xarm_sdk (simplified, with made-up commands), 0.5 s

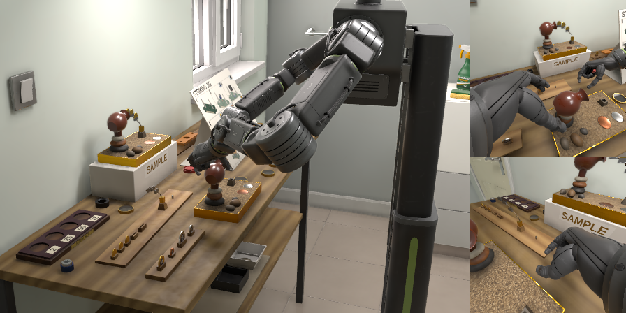R 499 -77 67, -15 57 -81, 98 22 -2, 16, tips 13 19 104, 13 58 105, 5 37 62, -8 34 55, -18 33 50. L 432 95 158, -6 -57 -82, -100 10 1, 75, tips 13 5 105, 20 -82 106, 6 -83 105, -8 -34 55, -18 -33 50. Base. Camera 53 1550 721, 20 -92 -34, -98 -21 0
right.set_servo_cartesian([499.4, -77.3, 67.1, -178.3, -36.0, 101.4])
right.set_gripper_position(168)
right.move_thumb(13.0, 18.8, 104.4)
right.move_index(13.0, 58.1, 105.2)
right.move_middle(5.1, 36.6, 62.0)
right.move_ring(-8.2, 33.6, 55.4)
right.move_little(-18.0, 32.9, 49.7)
left.set_servo_cartesian([432.4, 95.3, 158.5, 179.6, -35.2, -95.2])
left.set_gripper_position(787)
left.move_thumb(12.9, 4.6, 104.6)
left.move_index(20.1, -82.4, 105.8)
left.move_middle(5.7, -82.8, 105.4)
left.move_ring(-8.2, -34.0, 55.2)
left.move_little(-17.9, -33.2, 49.6)
base.move(0.0, 0.0, 0.0)

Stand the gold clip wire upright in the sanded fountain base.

right.set_servo_cartesian([559.2, 26.0, 66.1, -179.1, -21.8, 88.7])
right.set_gripper_position(134)
right.move_thumb(12.5, 20.1, 104.7)
right.move_index(12.3, 58.7, 105.6)
right.move_middle(5.1, 36.6, 62.8)
right.move_ring(-8.2, 33.6, 56.0)
right.move_little(-18.0, 32.9, 50.5)
left.set_servo_cartesian([416.2, 169.6, 166.5, 179.8, -34.9, -89.8])
left.set_gripper_position(785)
left.move_thumb(13.5, 3.9, 104.6)
left.move_index(20.1, -82.7, 105.4)
left.move_middle(5.7, -82.6, 105.4)
left.move_ring(-8.2, -34.0, 55.4)
left.move_little(-17.4, -32.8, 49.7)
base.move(-0.2, -0.1, 0.0)
